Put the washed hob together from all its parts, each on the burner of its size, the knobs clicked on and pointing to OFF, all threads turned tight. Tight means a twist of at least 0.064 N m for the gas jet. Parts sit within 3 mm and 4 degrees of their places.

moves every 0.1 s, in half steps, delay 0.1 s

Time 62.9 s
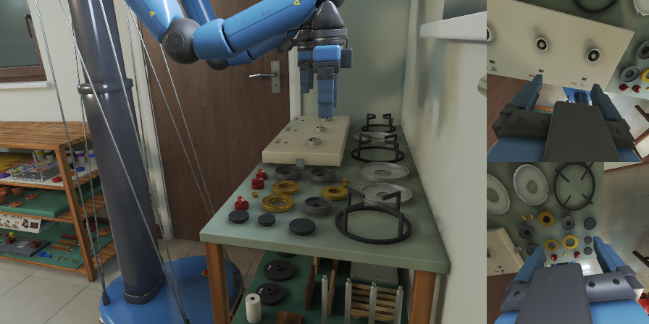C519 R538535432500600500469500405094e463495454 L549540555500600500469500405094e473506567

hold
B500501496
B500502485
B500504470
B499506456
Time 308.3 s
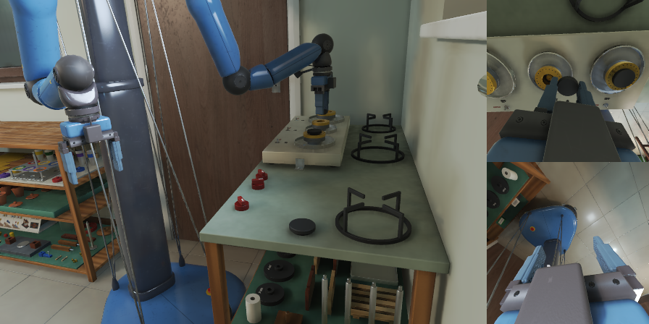C519 R405565439500600500427500432094e354518499 L564562564500600500447500415038e490526545

L515508531
L509510516
L503510508
hold
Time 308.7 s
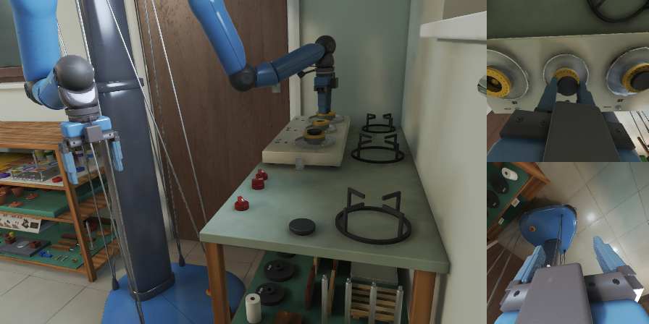C519 R405565439500600500427500432094e354518499 L568564572500600500447500415038e493524548

hold
L500500500
hold
L498500501
L492506503
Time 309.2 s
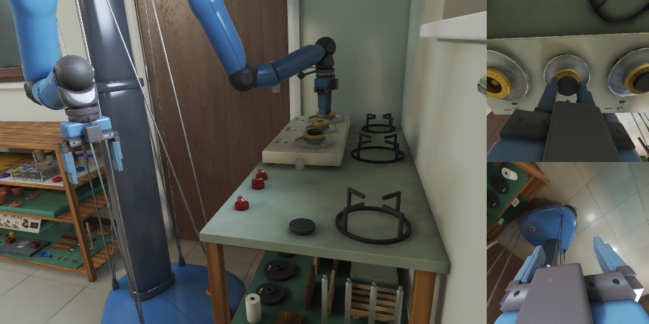C519 R405565439500600500427500432094e354518499 L568565572500600500447500415038e493524548

L486514508
L483518510
L486518508
L492516506
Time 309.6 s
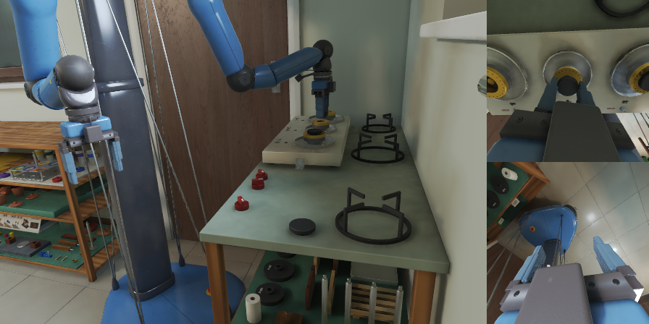C519 R405565439500600500427500432094e354518499 L565568574500600500447500415038e490525548

L497514502
L500512500
L500512500
hold
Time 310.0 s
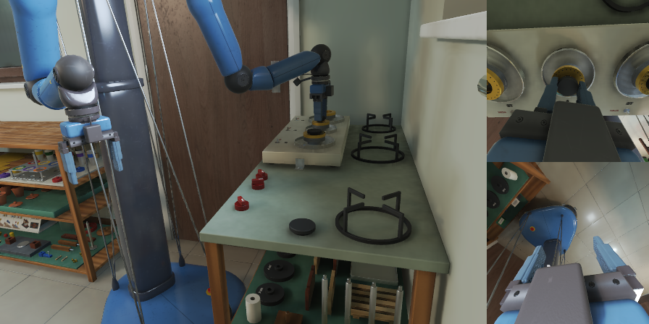C519 R405565439500600500427500432094e354518499 L564572574500600500447500415038e490525548

hold
hold
L499500498
L499502498500500500510
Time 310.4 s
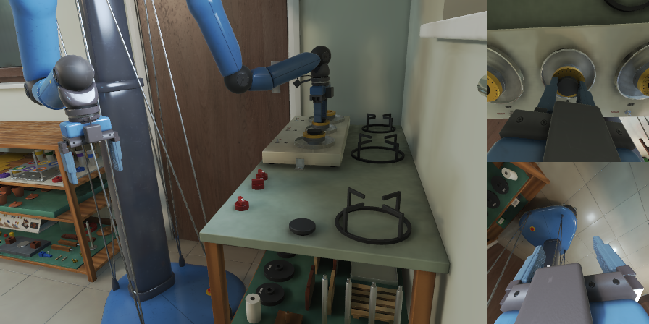C519 R405565439500600500427500432094e354518499 L564572574500600500447500415038e490525548

L500502500
hold
hold
hold
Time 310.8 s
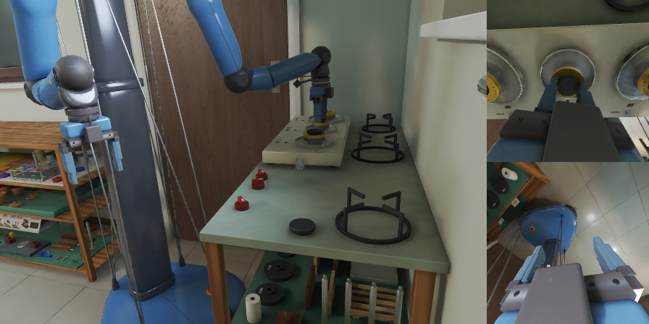C519 R405565439500600500427500432094e354518499 L564572574500600500447500415045e490525548

hold
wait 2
L499488496
L496476488
L491474467
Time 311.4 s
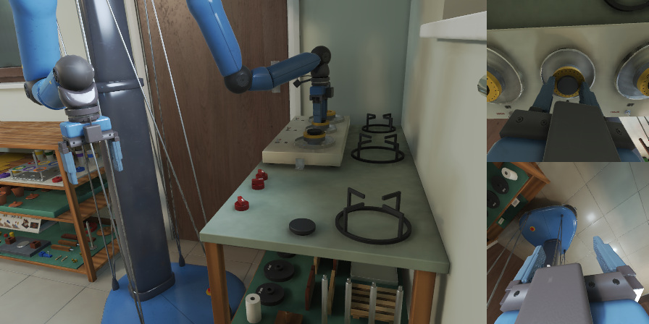C519 R405565439500600500427500432094e354518499 L564571574500600500447500415048e489526547

L485480442500500500520
L480488418
L473496403
L471500400
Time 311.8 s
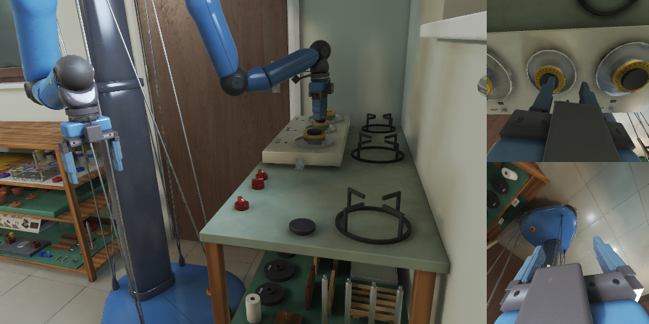C519 R405565439500600500427500432094e353518499 L560567559500600501447501415048e483528542

L471500400
L473500399
L474500400
L473500399
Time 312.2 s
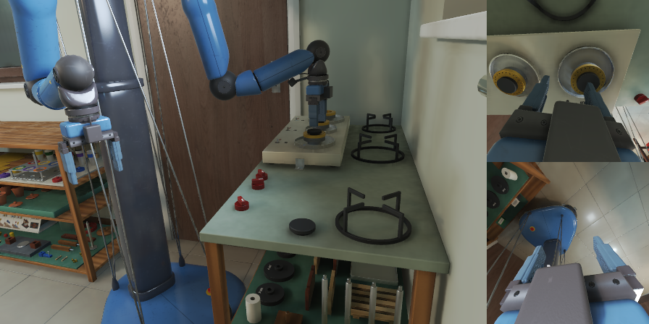C519 R405565439500600500427500432094e353518499 L555567539501600501447501415068e477529538

L473502399
L473504399
L474506400
L474508400
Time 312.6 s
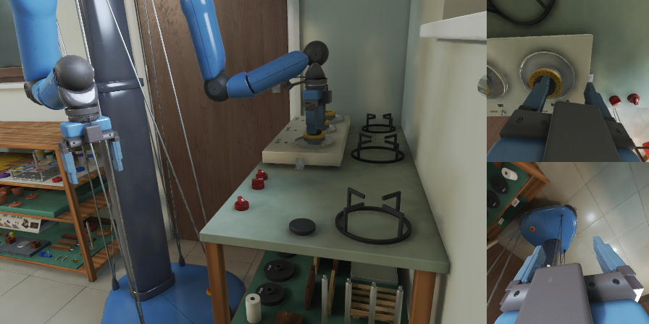C519 R405565439500600500427500432094e353518499 L548568514500600501447501415068e473529534

L473510399
L473512399
L474514400
L475514399
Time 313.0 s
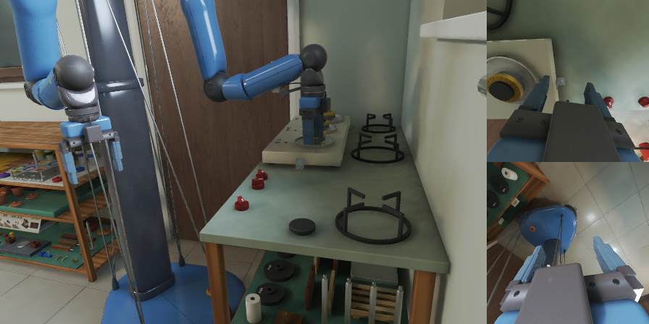C519 R405565439500600500427500432094e353518499 L542570495501600501447501415068e474529532

L475514399
L474516397
L474514397
L475514399
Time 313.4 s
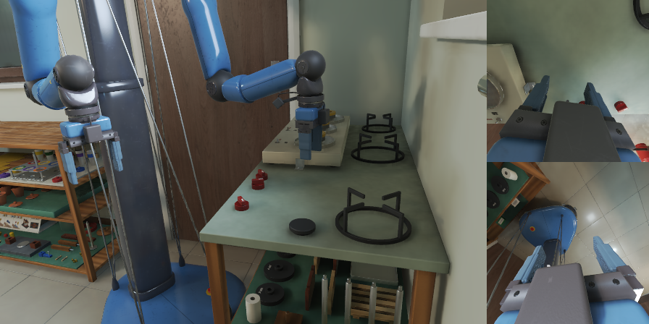C519 R405565439500600500427500432094e353518499 L536573472500600501447501415068e477528524

L475514399
L474514400
L473514399
L473514399
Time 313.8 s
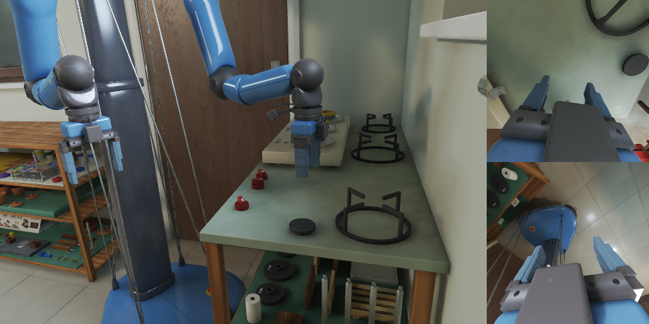C519 R405565439500600500427500432094e353518499 L530577450500600501447501415068e481525513

L474514400
L475512402
L476512406
L481516420
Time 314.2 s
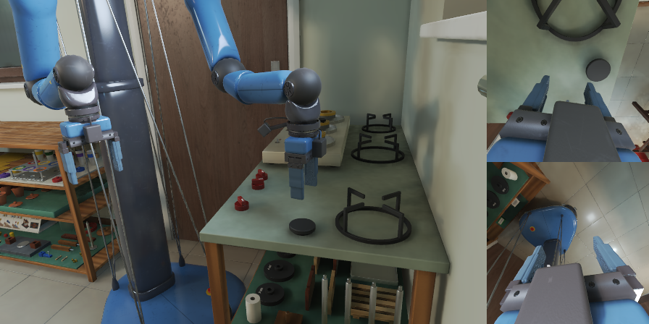C519 R405565439500600500427500432094e353518499 L524580428500600501447501415068e485517497

L485518439
L491518464
L497514485
L499508496
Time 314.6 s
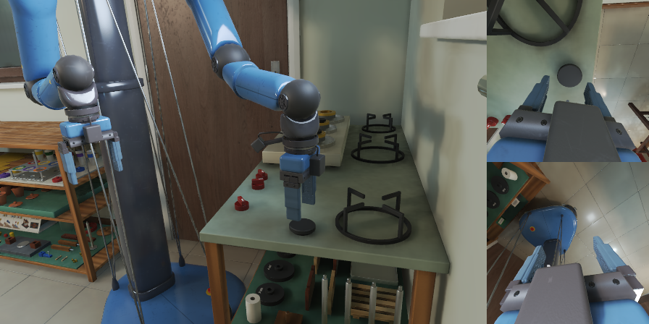C519 R405565439500600500427500432094e353518499 L520584414500600501447501415068e487508484

hold
hold
hold
L500508500
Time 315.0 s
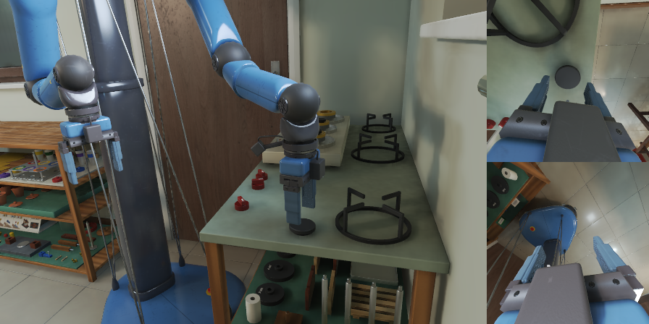C519 R405565439500600500427500432094e354518499 L520585414500600500447500415068e487508484

L501518502
L501526502
L500530500
L500526500
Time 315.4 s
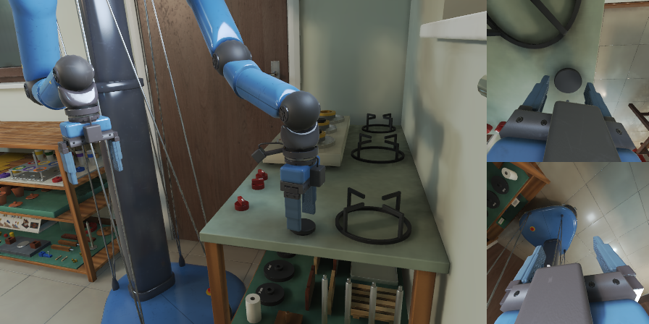C519 R405565439500600500427500432094e354518499 L521590414500600500447500415068e488507483

L500520500
hold
L500502500
hold
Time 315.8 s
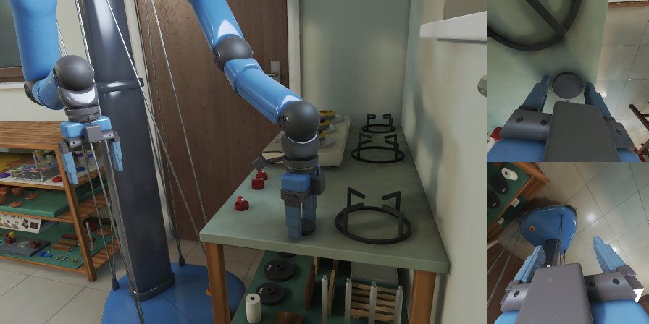C519 R405565439500600500427500432094e354518499 L521593414500600500447500415068e489505481

L498500501500500500460
L500500500500500500460
L500500500500500500460
hold
L500498500500500500460
L500498500500500500490
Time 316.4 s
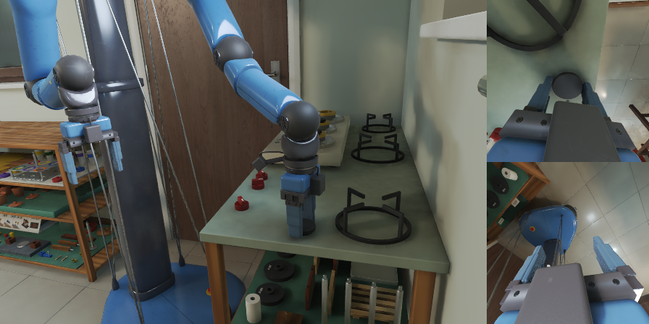C519 R405565439500600500427500432094e354518499 L521593414500600500447500415055e489505481

L500498500500500500490
L500498500500500500490
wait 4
L500494500
L500488500
L500484500
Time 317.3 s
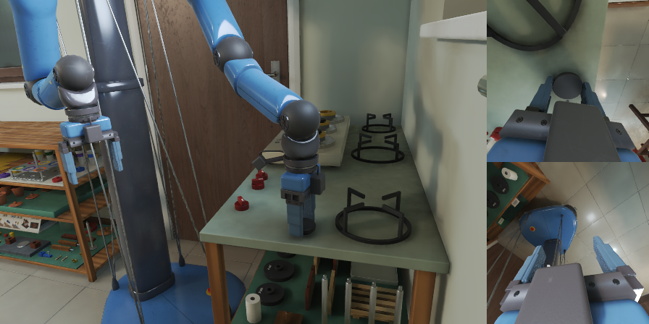C519 R405565439500600500427500432094e354518499 L521593414500600500447500415055e489505481

L500484500
L500488500
hold
hold
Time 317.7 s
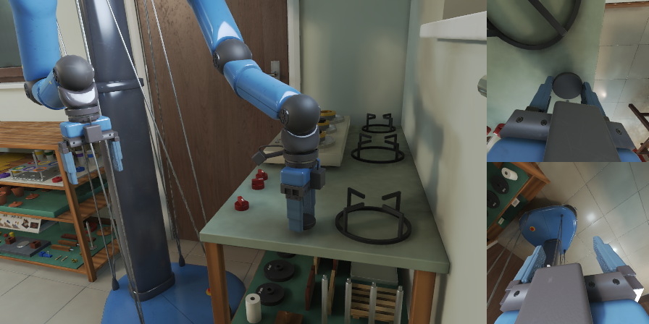C519 R405565439500600500427500432094e354518499 L521590414500600500447500415055e488507482

hold
B499502500
B496507500
B493514500
B489521500
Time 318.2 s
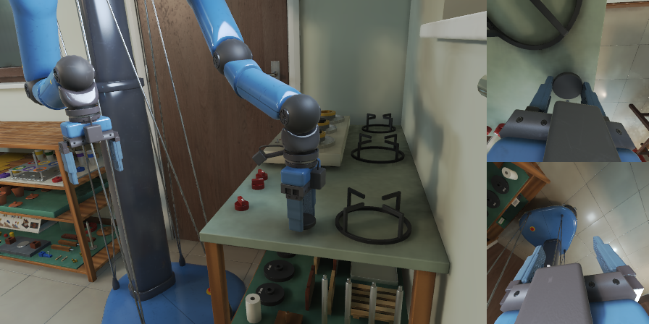C519 R406566440500600500427500432094e354518500 L521590414500600500447501415055e489506484

B485528500
B482534500
B480538500
L500498503 B478541500
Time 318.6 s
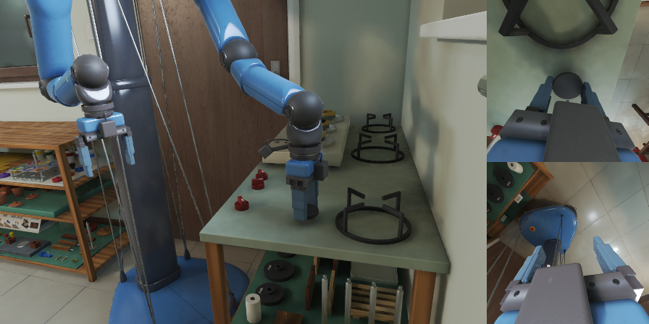C519 R410565452500600500427500432094e358518513 L525590427500600500447501415055e493506496

B477543500
B476545500
B476545501
B476544501
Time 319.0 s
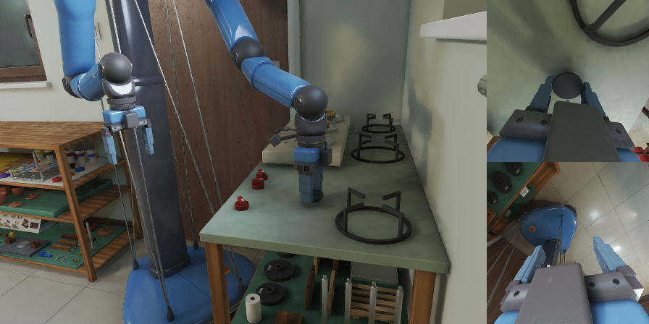C519 R417565473500600500427500432094e365518533 L532590448500600500447500415055e500507517

B478542500
B480538500
B482534500
B485528500
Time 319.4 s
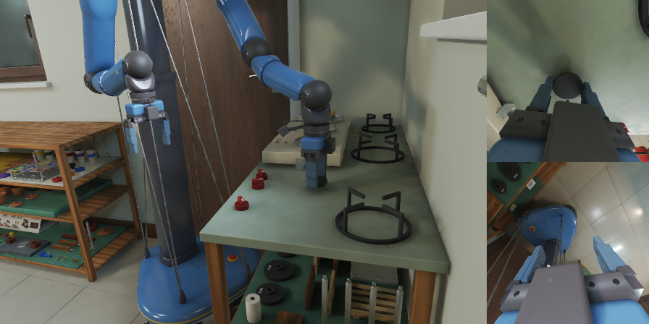C519 R425565494500600500427500432094e372518553 L540590469500600500447500415055e507507537

B488522500
B492515500
B495508500
hold
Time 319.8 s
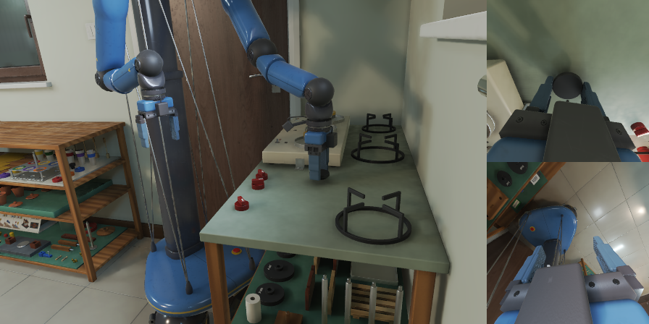C519 R428565505500600500427500432094e376518564 L544590480500600500447500415055e511507548

hold
hold
hold
hold
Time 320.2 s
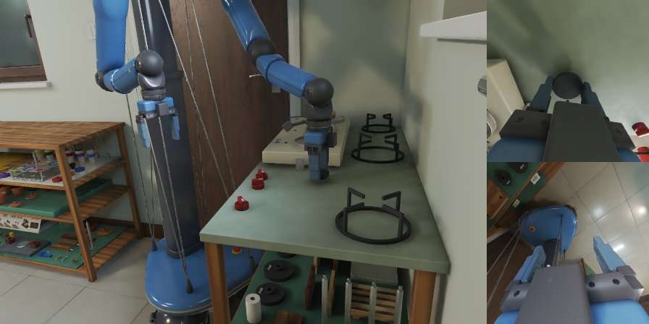C519 R428565505500600500427500432094e376518565 L543590480500600500447500415055e511507549

hold
hold
hold
hold
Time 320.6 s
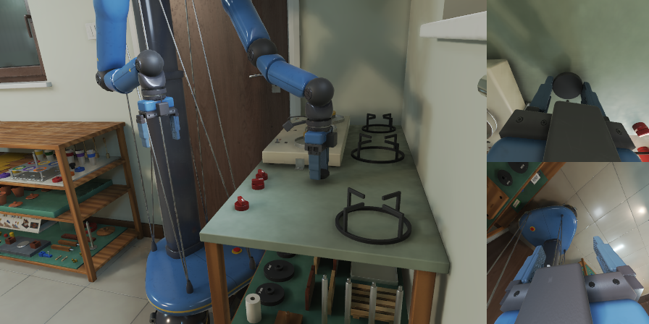C519 R428565505500600500427500432094e376518565 L544590480500600500447500415055e511507549

L503488510
L508476524
L513458545
L516440563
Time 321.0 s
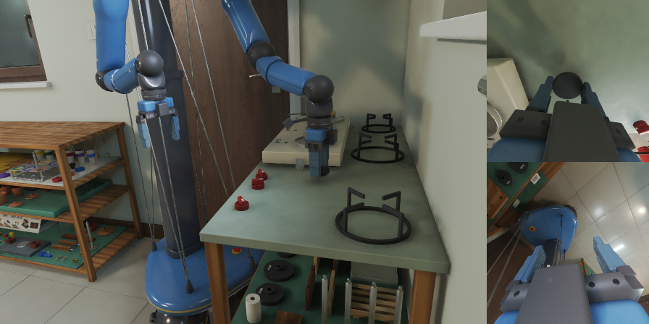C519 R428565505500600500427500432094e376518565 L544588482500600500447500415055e510510552

L520432575
L523432579
L527442587
L527454594
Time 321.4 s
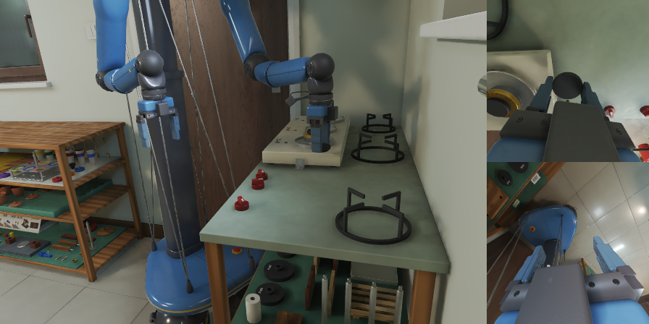C519 R428565505500600500427500432094e376518565 L549574498501600499447500415055e507519567

L529468600
L531480604
L531490606
L532498608
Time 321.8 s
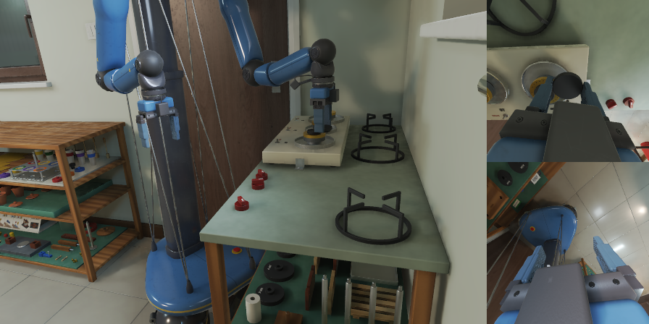C519 R428565505500600500427500432094e376518565 L555566520500600500447500415055e505525580

L531500606
L531500606
L531498606
L532496605
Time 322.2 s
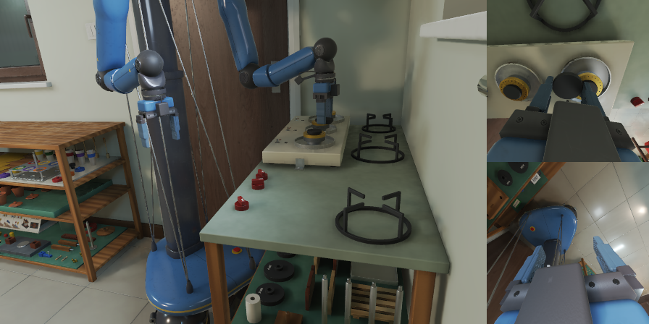C519 R428565505500600500427500432094e376518565 L562566543500600500447500415055e501528592

L532496605
L531496606
L531494606
L532492605
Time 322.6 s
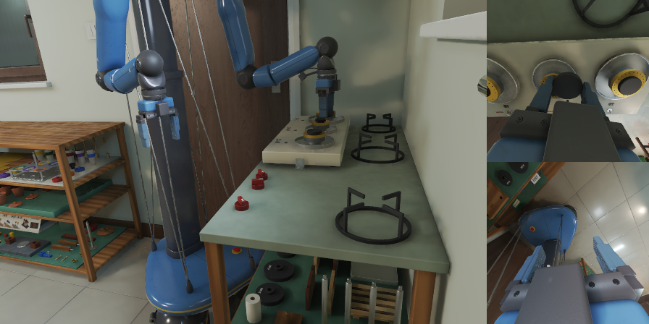C519 R428565505500600500427500432094e376518565 L569565570500600500447500415055e498529599

L533492607
L532492605
L531492604
L530492599
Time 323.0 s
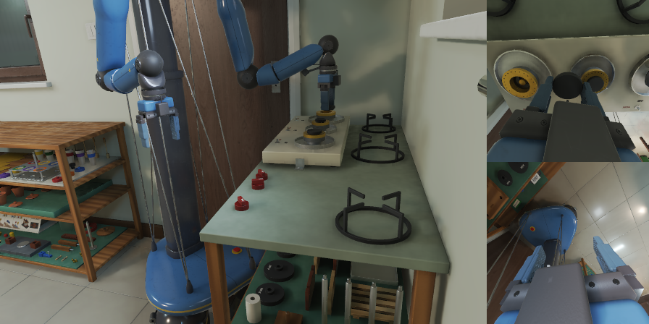C519 R428565505500600500427500432094e376518565 L576563593500600500447500415055e501529603

L527494587
L523496572
L516504553
L513508535
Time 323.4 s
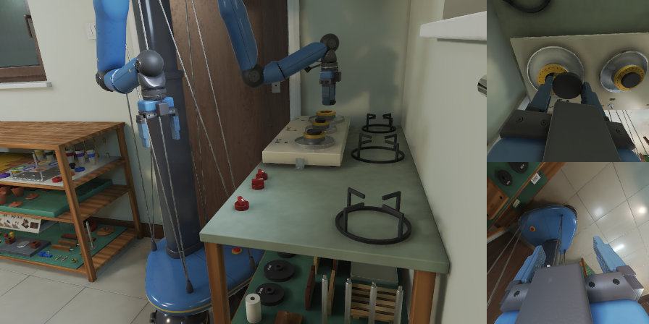C519 R428565505500600500427500432094e376518565 L581562611500600500447500415055e505528606

L507510520
L503510508
hold
hold
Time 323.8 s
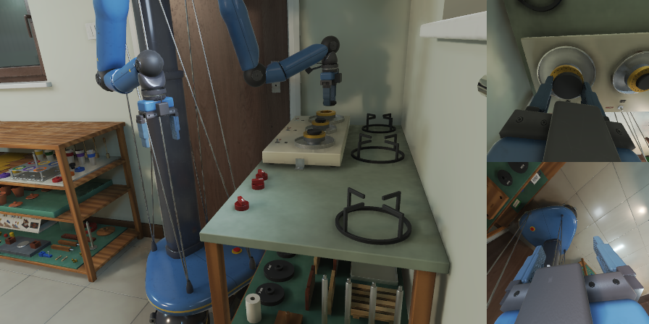C519 R428565505500600500427500432094e376518565 L582565614500600500447500415055e506528606

hold
L492506506
L485514511
L484518512
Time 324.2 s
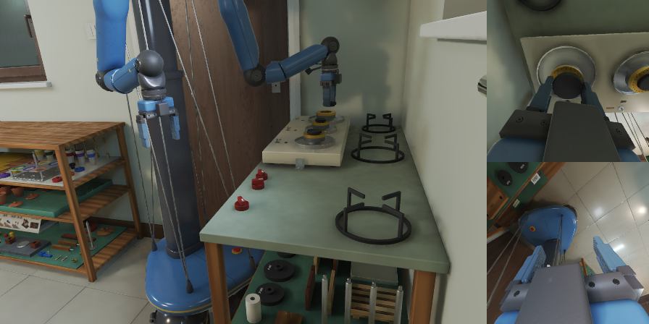C519 R428565505500600500427500432094e376518565 L582565615500600500447500415055e505528606

L487518509
L491516504
L496514501
L500512500
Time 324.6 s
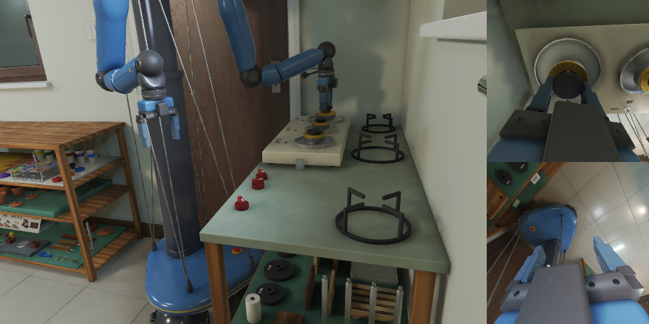C519 R428565505500600500427500432094e376518565 L579570617500600500447500415055e501529606

L500510500
L500506500
hold
hold
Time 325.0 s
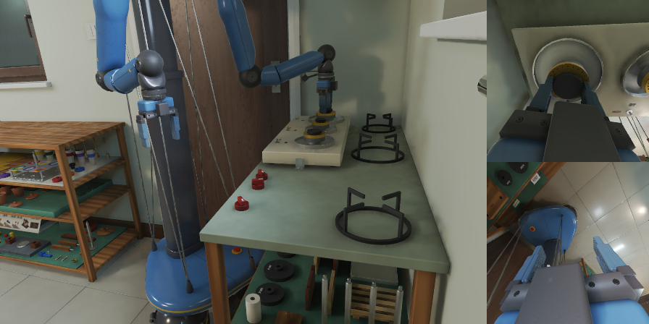C519 R428565505500600500427500432094e376518565 L579572617500600500447500415055e501529606

hold
hold
L500502500500500500510
hold
hold
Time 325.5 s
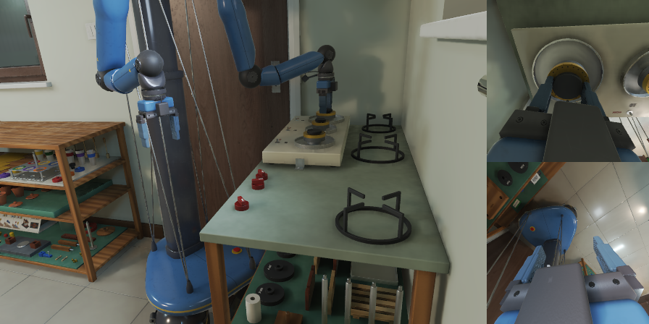C519 R428565505500600500427500432094e376518565 L579572617500600500447500415055e501529606

hold
hold
hold
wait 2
L502486499
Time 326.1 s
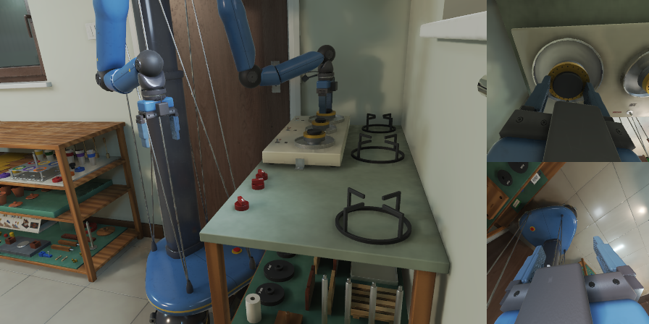C519 R428565505500600500427500432094e376518565 L579572617500600500447500415064e501529606

L504474499
L509476499500498500500
L512482496500492500460
L522490493500484500460
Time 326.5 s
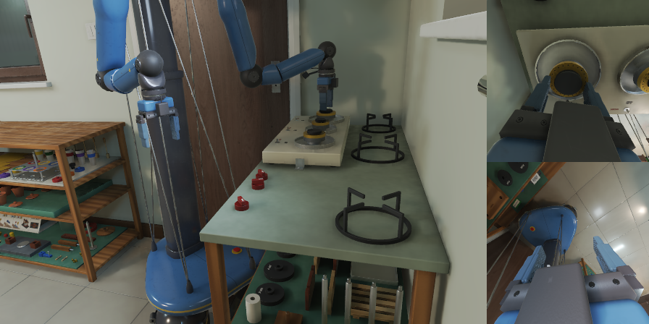C519 R428565505500600500427500432094e376518565 L580569617500600500448500415065e503528606

L533496491500476500460
L548500487500474500465
L555502484500474500500
L548504487500476500500
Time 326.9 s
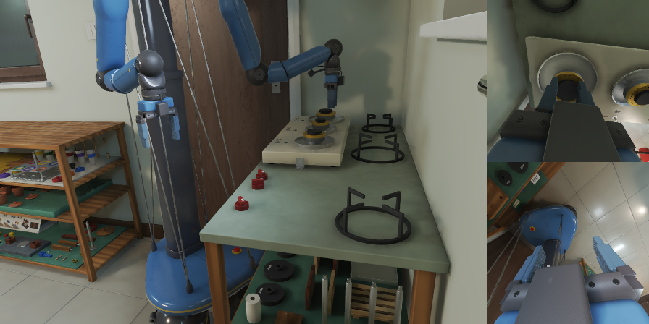C519 R428565505500600500427500432094e376518565 L587567615500600500462500407030e510527607

L531504492500476500500
L529502492499472498500
L536500491499468498500
L542504489500464500500
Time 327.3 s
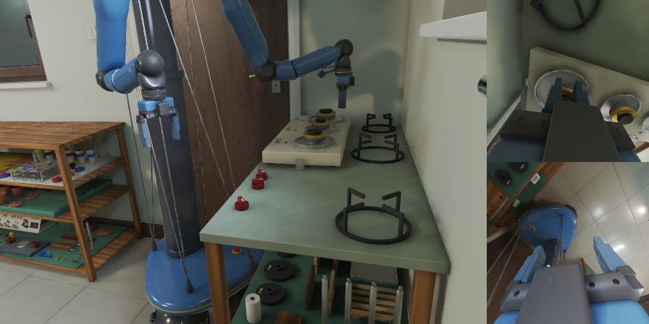C519 R428565505500600500427500432094e376518565 L596568612500600500482500402024e517524606

L545506487500464500500
L549506486500464500500
L552506487500462500500
L551506485500464500500
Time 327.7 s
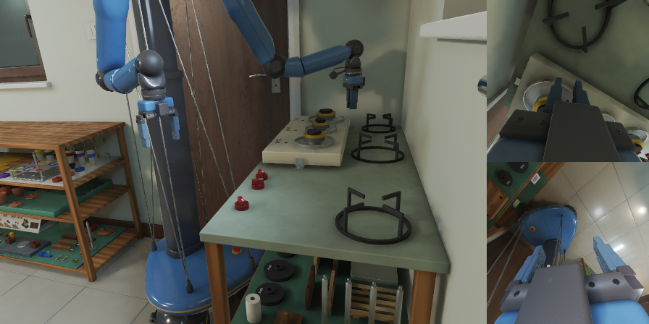C519 R428565505500600500427500432094e376518565 L606570609500600500509500400024e527520606

L549506486500464497500
L537504490500468497500
L525504494500472500500
L522506493500480500500
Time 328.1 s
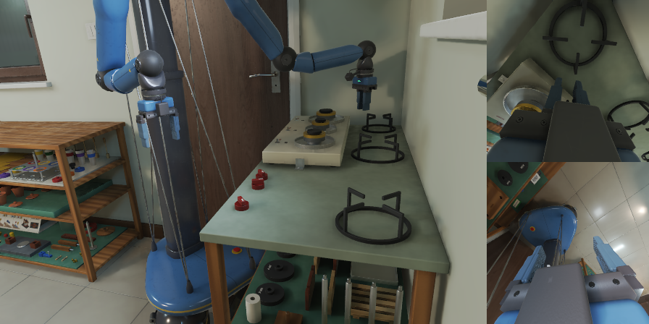C519 R428565505500600500427500432094e376518565 L616571607500600500536500407024e536514605

L522510493500488500500
L516514495
L510516497
L504510499
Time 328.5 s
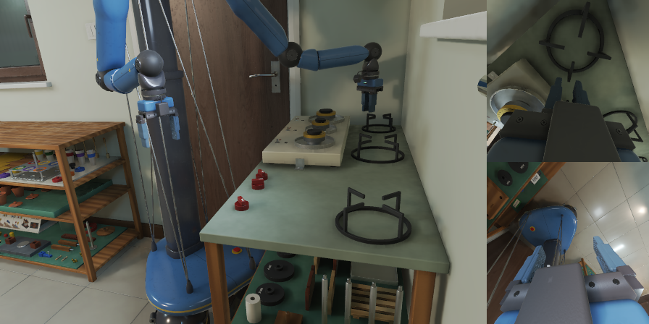C519 R428565505500600500427500432094e376518565 L621574605499600501546501411024e541511605

hold
hold
hold
hold
